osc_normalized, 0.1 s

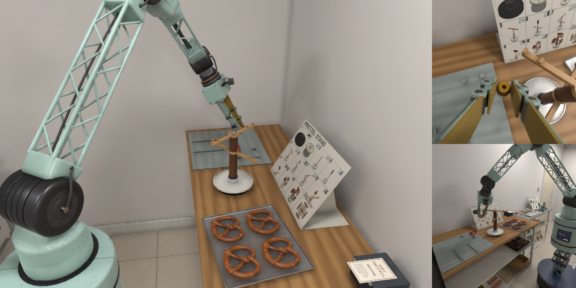R 686 -614 237, -9 -48 -87, -91 39 -12, 31. Base. Camera -647 -336 862, 88 -11 -47, -14 -99 -2

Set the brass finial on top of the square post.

[-0.064, 0.053, 0.117, -0.012, 0.027, 0.093, 0.75, 0.000, 0.000, 0.000]
